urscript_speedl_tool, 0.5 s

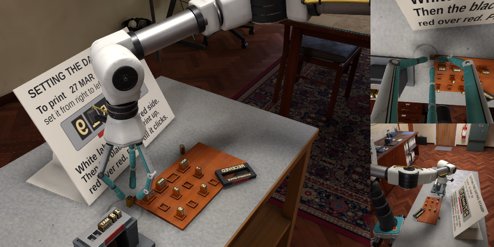R -119 603 650, 0 100 -1, 87 0 49, 28, tips 0 -21 200, 18 10 199, -18 10 200. Base. Camera 650, 0 55 84, 100 0 0

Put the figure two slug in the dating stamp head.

speedl(in_tool([0.000, -0.001, 0.031, 0.00, 0.00, 0.00]), a=5)
rq_move(220)
set_thumb([0.000, 0.004, 0.000])
set_index([-0.004, -0.002, 0.000])
set_middle([0.002, -0.002, 0.000])
set_base([0.000, 0.000, 0.000])
